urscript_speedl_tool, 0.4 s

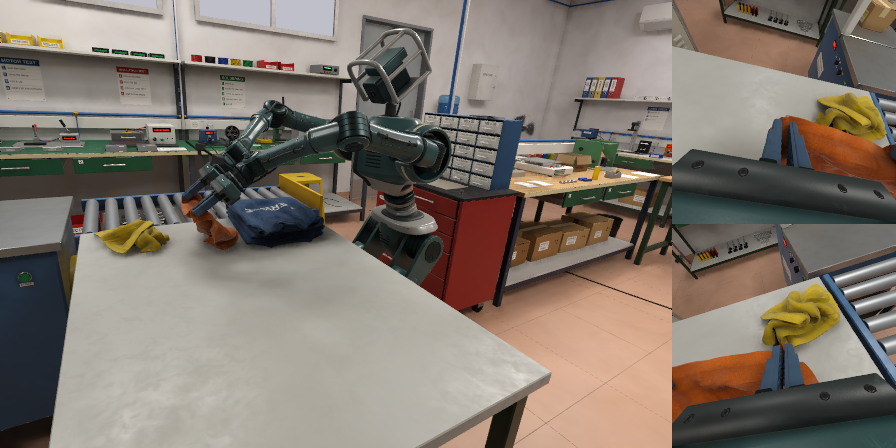R -448 321 1123, -69 65 -32, -43 0 90, 4. L -362 320 968, -70 60 -38, -48 0 88, 8. Base. Camera 1274, 2 33 94, 100 -6 0

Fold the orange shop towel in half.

speedl(in_tool([0.093, -0.033, -0.121, 0.06, 0.16, -0.07]), a=5) # right
rq_move(255) # right
speedl(in_tool([0.094, -0.039, -0.123, 0.03, 0.13, -0.03]), a=5) # left
rq_move(239) # left
set_base([0.000, 0.000, 0.000])
